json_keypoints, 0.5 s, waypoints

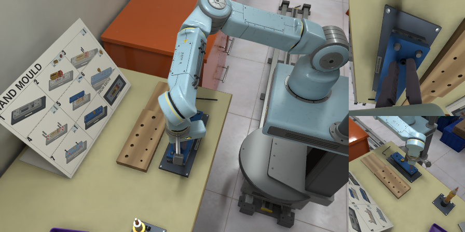R 429 429 808, 0 0 -100, 85 53 0, 13. Camera 289 852 1520, 21 -58 -79, -95 -33 -1
{"arm": {"points": [428.7, 429.8, 928.0, 414.5, 420.6, 808.1, 442.6, 438.2, 808.0]}}

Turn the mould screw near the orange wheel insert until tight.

{"arm": {"points": [426.7, 430.3, 924.3, 418.4, 423.9, 804.4, 435.7, 434.4, 804.3]}}
